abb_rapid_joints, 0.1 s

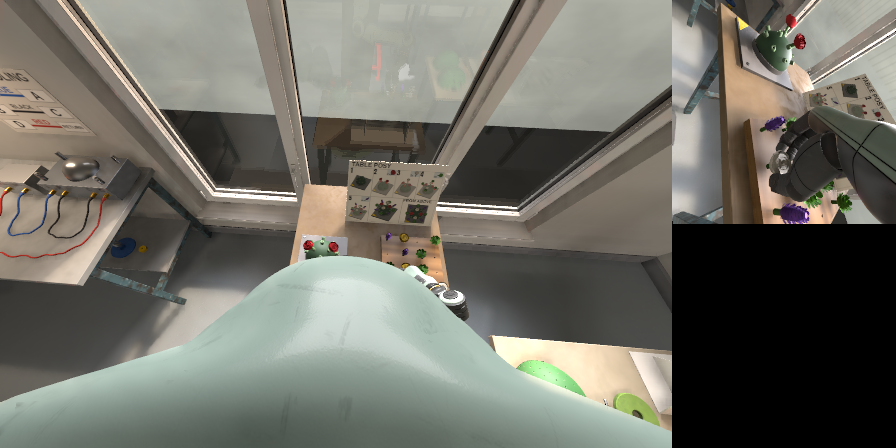R joints 66 -3 97 39 -93 -112, 343 -271 43, 18 -20 -96, 72 69 -1, 34, tips 20 29 148, 31 82 150, 8 81 150, -13 49 76. Torso joints 764. Base. Camera 96 4 943, 49 3 -87, 6 -100 0
MoveAbsJ [65.9,-3.5,97.2,39.4,-92.8,-112.3], vmax, fine, tool0;
g_MoveTo 33.7;
Set_thumb [19.5,28.8,148.4];
Set_index [30.6,81.7,150.1];
Set_middle [7.8,81.3,149.5];
Set_ring [-13.5,48.6,76.4];
Set_torso [764.0];
Set_base [0.0,0.0,0.0];

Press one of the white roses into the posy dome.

MoveAbsJ [65.8,-3.7,98.4,39.4,-93.5,-111.6], vmax, fine, tool0;
g_MoveTo 18.7;
Set_thumb [22.5,62.0,137.6];
Set_index [28.7,63.7,145.1];
Set_middle [6.9,65.3,143.5];
Set_ring [-13.5,48.6,73.5];
